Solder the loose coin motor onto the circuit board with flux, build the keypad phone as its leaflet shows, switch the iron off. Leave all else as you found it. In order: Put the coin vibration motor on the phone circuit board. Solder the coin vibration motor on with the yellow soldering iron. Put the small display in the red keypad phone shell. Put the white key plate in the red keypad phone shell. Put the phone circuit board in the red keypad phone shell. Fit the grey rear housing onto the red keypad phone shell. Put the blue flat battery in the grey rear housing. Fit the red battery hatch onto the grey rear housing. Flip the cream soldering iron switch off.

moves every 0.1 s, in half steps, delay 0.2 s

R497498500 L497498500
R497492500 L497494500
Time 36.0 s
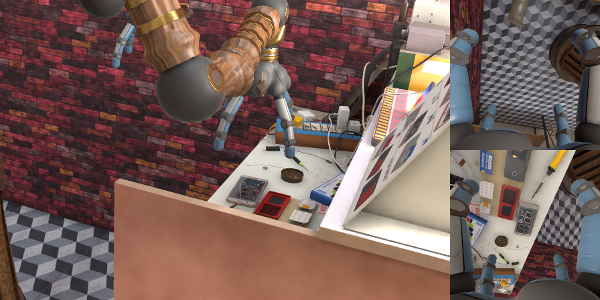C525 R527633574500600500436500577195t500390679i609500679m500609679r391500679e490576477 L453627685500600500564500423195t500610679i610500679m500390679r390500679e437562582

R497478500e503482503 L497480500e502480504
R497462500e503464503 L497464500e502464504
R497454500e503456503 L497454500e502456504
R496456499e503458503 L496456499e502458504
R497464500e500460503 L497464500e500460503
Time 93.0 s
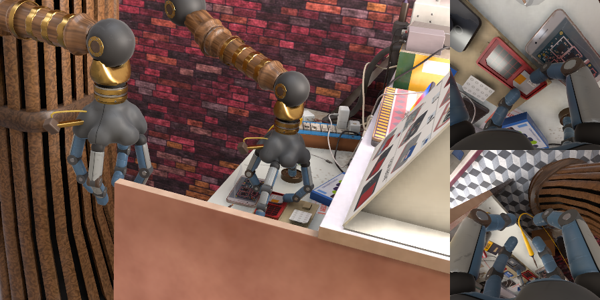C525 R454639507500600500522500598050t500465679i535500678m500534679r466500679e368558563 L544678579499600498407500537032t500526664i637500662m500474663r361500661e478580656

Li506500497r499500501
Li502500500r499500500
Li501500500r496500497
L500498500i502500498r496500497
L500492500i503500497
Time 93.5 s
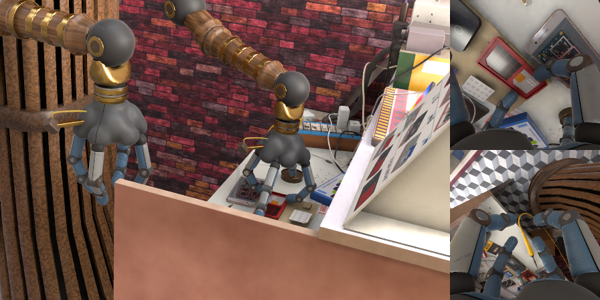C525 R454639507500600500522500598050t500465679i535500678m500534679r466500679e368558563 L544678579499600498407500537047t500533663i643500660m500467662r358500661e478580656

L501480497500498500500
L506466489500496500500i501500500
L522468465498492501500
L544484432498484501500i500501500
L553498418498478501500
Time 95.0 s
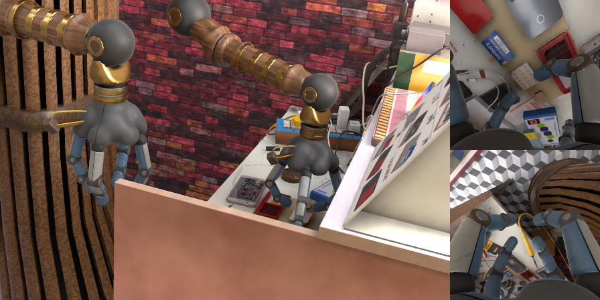C525 R454639507500600500522500598050t500465679i535500678m500534679r466500679e368558563 L557672559499600495402500520047t500533663i646500657m500467662r354500658e482581631

L499500503
hold
hold
L500516500
L501530502
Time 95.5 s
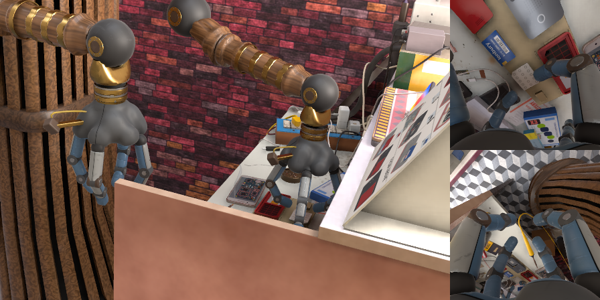C525 R454639507500600500522500598050t500465679i535500678m500534679r466500679e368558563 L557673559499600495402500520047t500533663i646500657m500467662r354500658e482581630

L501526502
L498516501
hold
L498500501
hold
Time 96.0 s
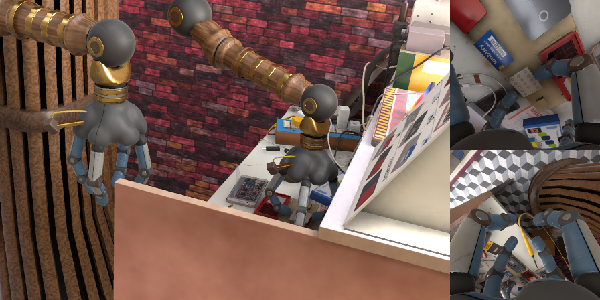C525 R455639507500600500522500598050t500465679i535500678m500534679r466500679e368558563 L558679559499600496402500520047t500533663i646500657m500467662r354500658e483580628

hold
Lt500496500m500505500
hold
hold
Lt500497500m500505500
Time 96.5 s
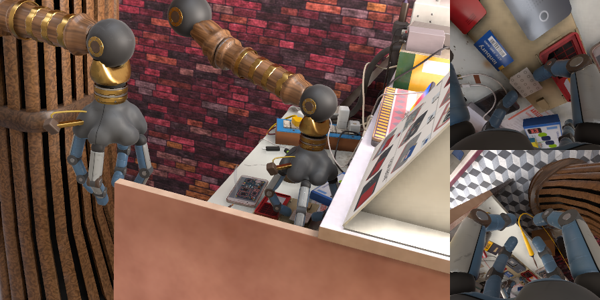C525 R454639507500600500522500598050t500465679i535500678m500534679r466500679e368558563 L558679559499600495402500520043t500531663i646500657m500469663r354500658e483580629

Lt500498499i499500501m500502499
Lt500493496i495500504m500509494r503500502
Lt500487492i493500506m500518488r506500505
Lt500484489i492500506m500522484r508500506
Lt500487492i492500506m500519488r508500506
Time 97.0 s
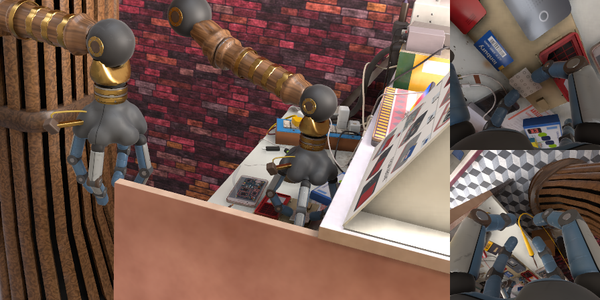C525 R454639507500600500522500598050t500465679i535500678m500534679r466500679e368558563 L558679559499600495402500520036t500528663i644500659m500472662r356500659e483580629

Lt500490494i492500506m500515491r508500506
L498494501t500493495i492500505m500511493r508500505
L498488501t500495497i493500505m500507496r508500505
L493474503t500498499i498500501m500504498r502500502
L484458509i503500498r497500498
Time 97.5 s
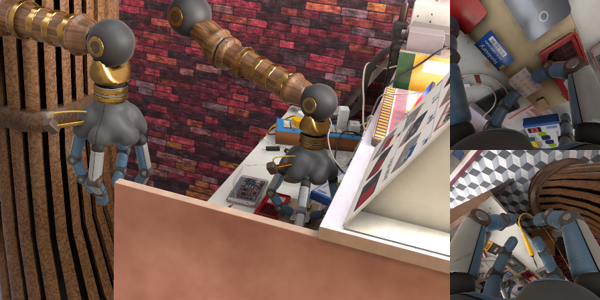C525 R454639507500600500522500598050t500465679i535500678m500534679r466500679e368558563 L558678559499600495402500520036t500528663i631500668m500472662r368500668e483580629

L462460518t500497498i505500497r495500497
L432480530i505500497r495500497
L424500535
L435514531i502500498r498500498e494498569
L458518519499500503500r496500497e502496542
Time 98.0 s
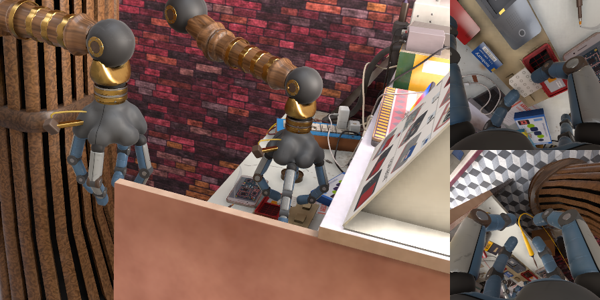C525 R454639507500600500522500598050t500465679i535500678m500534679r466500679e368558563 L547670564500600495402501520036t500528663i635500666m500472662r364500666e480581641

hold
L496502502i502500499r500500499
Lr499500499
hold
hold
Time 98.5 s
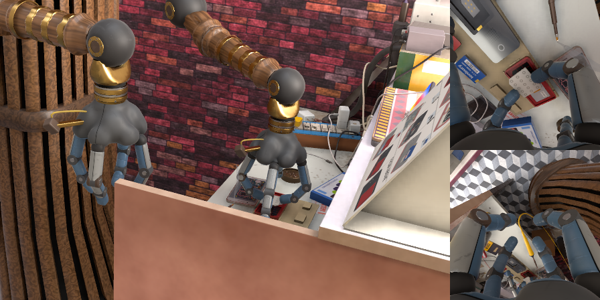C525 R454639507500600500522500598050t500465679i535500678m500534679r466500679e368558563 L540673567499600495402500520036t500528663i638500664m500472662r362500665e479581651

hold
hold
hold
L499514503502506499500
L499528503503510501500
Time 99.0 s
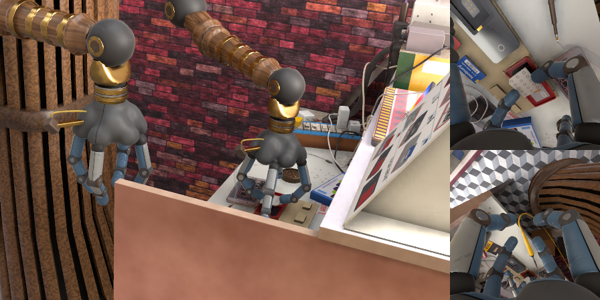C525 R454639507500600500522500598050t500465679i535500678m500534679r466500679e368558563 L540673567499600495402500520036t500528663i638500664m500472662r362500665e479581651

L498526501502508499500
L498516501
hold
hold
hold
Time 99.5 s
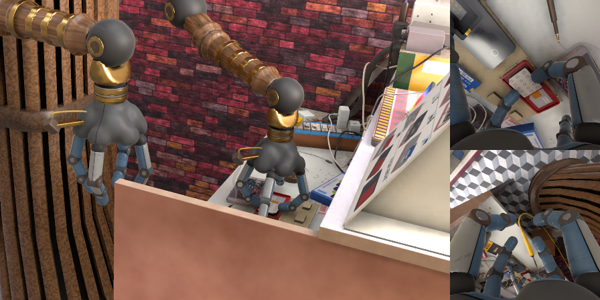C525 R454639507500600500522500598050t500465679i535500678m500534679r466500679e368558563 L540678567499600497403500525036t500528663i638500664m500472662r362500665e479581649

L501500502
hold
hold
hold
Lt500499499m500502499r498500499
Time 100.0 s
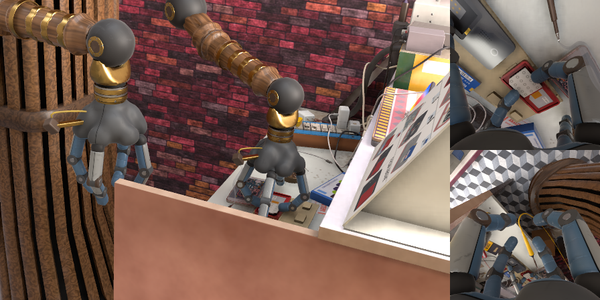C525 R454639507500600500522500598050t500465679i535500678m500534679r466500679e368558563 L540678567499600496403500525036t500528663i638500664m500472662r362500665e479581649

Lt500500501m500501500r499500500
Lt500501500m500499500
Lt500502500m500498500
L500500500t500503500m500497500r501500501
Lt500504500m500496500
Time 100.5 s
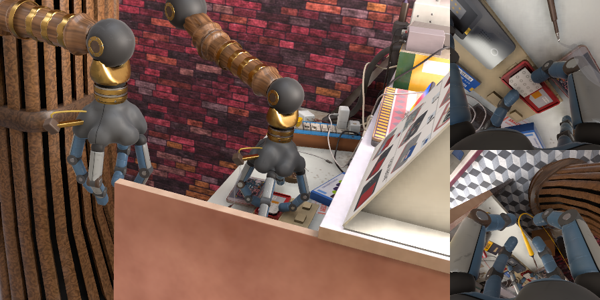C525 R454639507500600500522500598050t500465679i535500678m500534679r466500679e368558563 L540678567499600496403500525037t500528663i638500664m501472663r361500664e479581649

Lt500506501i503500497m500495502r497500497
Lt500506501i505500496r494500495
Li506500495m499496502r493500494
Lt500503501i505500496m499496502
L498498501r498500498
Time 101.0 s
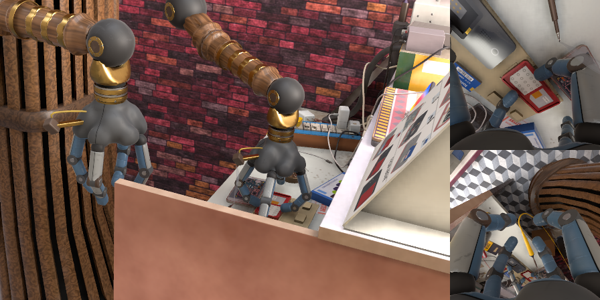C525 R454639507500600500522500598050t500465679i535500678m500534679r466500679e368558563 L540678567499600496403500525047t500535663i641500661m501468663r358500661e479581649

L498494501i502500498m499496503r498500498
L498482505t500500501m500496502
L497466510t500498501i501500499m500499501r496500497
L487466531500502500500m500501499
L473480567r498500498
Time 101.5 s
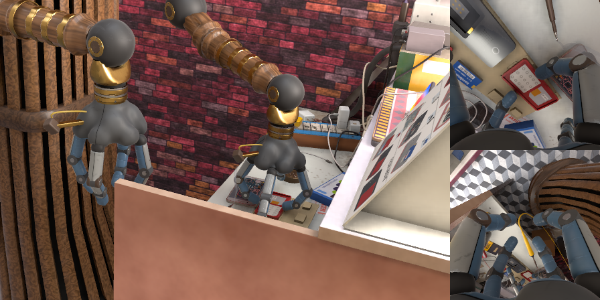C525 R454639507500600500522500598050t500465679i535500678m500534679r466500679e368558563 L540675568499600496403500525054t500537664i645500658m500463665r357500660e479581650

L463494595500504500500m500502499
L459500605e490474614
L463506595501504502500
L474514569
L484516539
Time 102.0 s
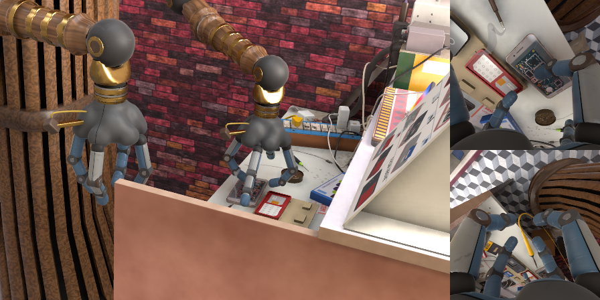C525 R454639507500600500522500598050t500465679i535500678m500534679r466500679e368558563 L532672589500600497404501528050t500535665i646500657m500465664r354500657e477577672

L493510514
hold
hold
hold
hold
